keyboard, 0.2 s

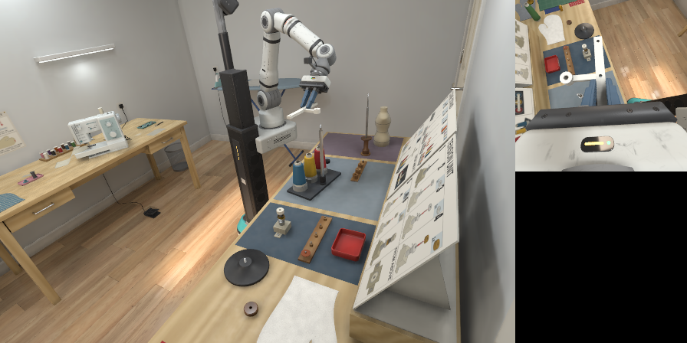R 145 333 1090, -49 71 -51, -72 0 69, 17. Base. Camera 1493, -7 48 87, 99 15 0

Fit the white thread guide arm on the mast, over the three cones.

> x17 B 1 0 0.0
